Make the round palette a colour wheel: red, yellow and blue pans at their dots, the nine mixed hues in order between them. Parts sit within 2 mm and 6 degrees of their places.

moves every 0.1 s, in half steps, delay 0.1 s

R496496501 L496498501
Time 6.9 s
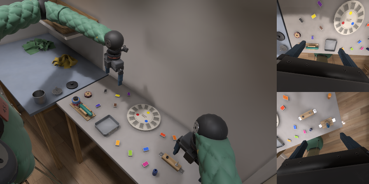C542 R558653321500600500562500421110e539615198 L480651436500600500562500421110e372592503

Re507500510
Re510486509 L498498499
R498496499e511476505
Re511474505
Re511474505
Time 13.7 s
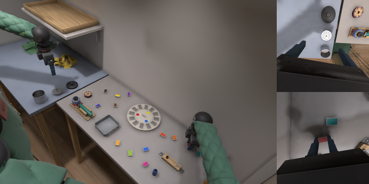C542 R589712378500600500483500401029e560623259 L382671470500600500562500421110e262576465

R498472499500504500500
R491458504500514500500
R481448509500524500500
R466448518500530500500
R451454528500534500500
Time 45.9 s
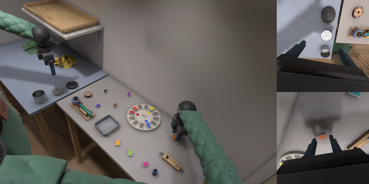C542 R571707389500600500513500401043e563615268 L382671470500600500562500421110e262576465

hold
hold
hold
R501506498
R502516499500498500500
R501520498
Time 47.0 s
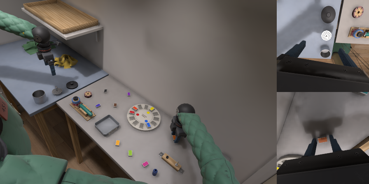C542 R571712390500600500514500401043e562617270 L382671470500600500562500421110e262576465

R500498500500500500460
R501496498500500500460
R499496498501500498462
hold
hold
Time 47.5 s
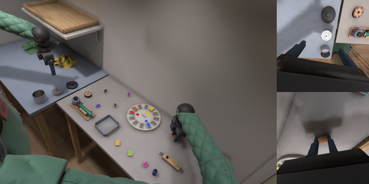C542 R571712390500600500514500401029e562617270 L382671470500600500562500421110e262576465

R501496496
R501486498
R498472499
R487452509500498500500e506480516
R475440524499496502500e507474527
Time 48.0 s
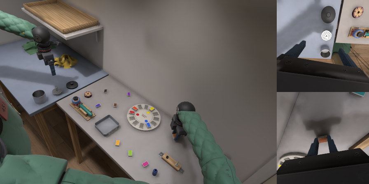C542 R570708390501600500514500401029e562616269 L382671470500600500562500421110e262576465

R456442546499494502500
R439456562500494500500
R430470572500494500500
R429482576500494500500
R427490577500492500500
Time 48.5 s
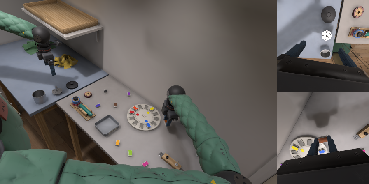C542 R556697406500600500519500402029e563612281 L382671470500600500562500421110e262576465

R427494577502492501500
R425498577502494501500
R425500575500494500500
R425502577500494500500
R430506574502494499500
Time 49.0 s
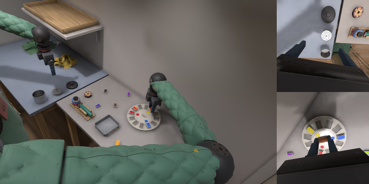C542 R536697428500600499526499403029e559615304 L382671470500600500562500421110e262576465

R438514566502494499500
R451522551500494500500
R472524527
R487522511502498501500
R498516499
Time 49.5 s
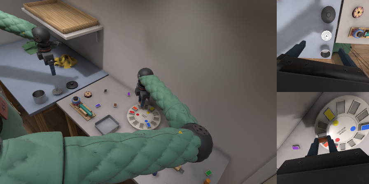C542 R522703443500600500530500405029e552620322 L382671470500600500561500421110e262576465

R501508496
hold
hold
hold
hold
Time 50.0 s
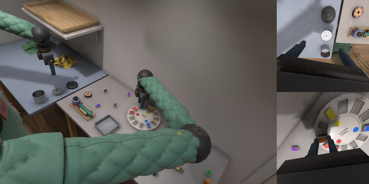C542 R522705442500600500530500405029e551621322 L382671470500600500562500421110e262576465

hold
hold
hold
R499496496
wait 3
R501504498
R501510498
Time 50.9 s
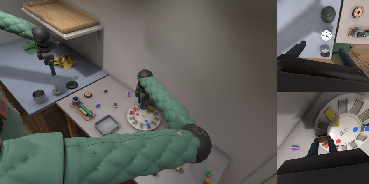C542 R523705442500600500530500405029e551621322 L382671470500600500562500421110e262576465

R501512498
R501510498
R499508498
R499504498
R501502498
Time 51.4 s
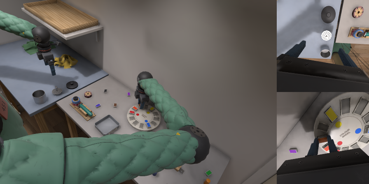C542 R523708442500600500530500405029e551622322 L382671470500600500562500421110e262576465

R501500498500500500510
R501498496500500500507
hold
R499498498
R499494498
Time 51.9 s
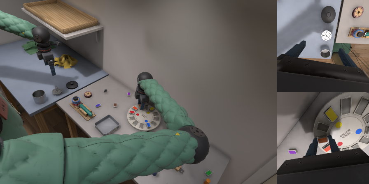C542 R523709442500600500530500405036e550623322 L382671470500600500562500421110e262576465

R499484498
R497470495501500498507
R493458479502504494500
R484452460503508490500
R471456434503512488500
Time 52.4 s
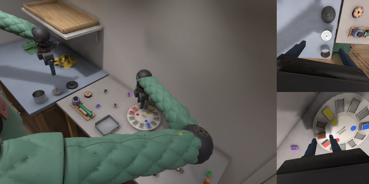C542 R521701438504600501528500404043e553618319 L382671470500600500562500421110e262576465

R460466412504516485500
R456480403503516482500
R455488400502516484500
R454494398502516484500
R454498398500516484500
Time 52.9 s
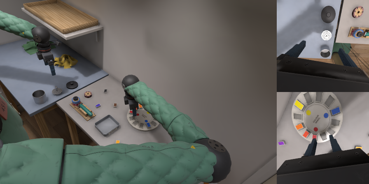C542 R511696416518598503515500401043e558616306 L382671470500600500562500421110e262576465

R453500400500516484500
R456502398500516484500
R454506396499516483500
R457512401499516483500
R460524412499514483500
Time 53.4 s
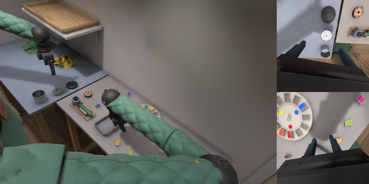C542 R497697386535594500498500400043e560620294 L382671470500600500562500421110e262576465

R469532431498512485500
R483536458498510491500
R495532482499506496500
R499520496
R499510498
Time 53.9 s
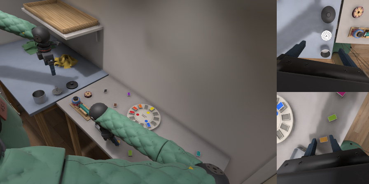C542 R493706376542591496491500400043e557627293 L382671470500600500562500421110e262576465

hold
hold
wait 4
R498500499
hold
R499498498
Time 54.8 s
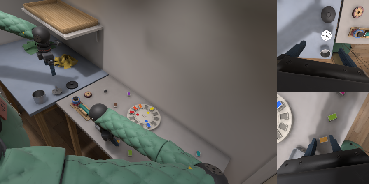C542 R493706377542591496491500400043e557627293 L382671470500600500562500421110e262576465

hold
R501498498
R501506496
R501516496
R501518496
R501516498
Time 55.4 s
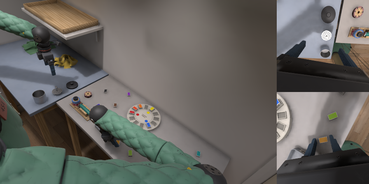C542 R493709376542591496491500400043e557628293 L382671470500600500562500421110e262576465

R499510498
R499504498
hold
hold
R501498498500500500460
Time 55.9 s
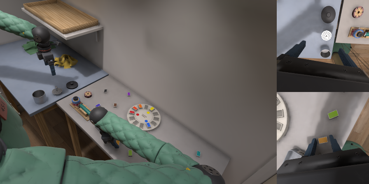C542 R493711376542591496491500400043e556629293 L382671470500600500562500421110e262576465

R501498498500500500460
R499498498500500500460
R499496498500500500490
R499494498500500500490
R501486498500500500490
